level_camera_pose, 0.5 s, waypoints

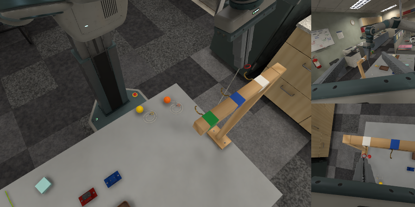R 229 377 347, 29 95 -9, -80 19 -57, 3. L 317 194 690, -23 7 -97, -96 13 24, 128. Camera 1729, 0 87 50, 100 0 0
R557594337529595491420519443003 L579549422477507403404513524128

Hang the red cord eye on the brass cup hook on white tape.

R558597335524597508421525444000
